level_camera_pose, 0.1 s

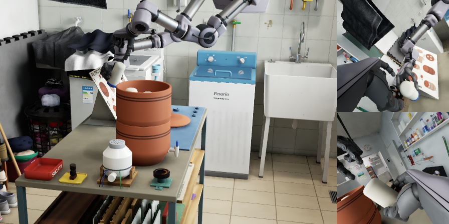R -236 480 2118, 37 36 -86, -85 -24 -46, 43, tips 15 17 124, 23 75 125, 5 75 125, -12 43 56, -28 40 51. L -197 363 2072, -26 95 19, 51 31 -80, 40, tips 15 -8 124, 24 -84 126, 5 -43 74, -11 -40 66, -27 -37 60. Base. Camera 754, 1 29 96, 100 -2 0
R441620779537536414415476454043t500500500i500500500m500500500r500500500l500500500 L451591768474595519551531420040t500500500i500500500m500500500r500500500l500500500 B500500500

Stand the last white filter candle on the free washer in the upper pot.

R441619777537530412412482456028t506538487i498480495m500479493r500499500 L449591770472594519549531419040
